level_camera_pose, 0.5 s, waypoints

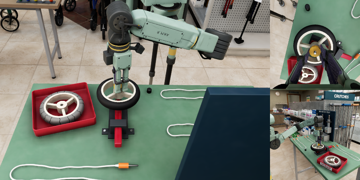R -27 550 624, 0 100 0, 42 0 -91, 33. Camera 670, 4 68 73, 100 -6 0
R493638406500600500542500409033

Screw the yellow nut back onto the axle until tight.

R493637406500600500542500409048
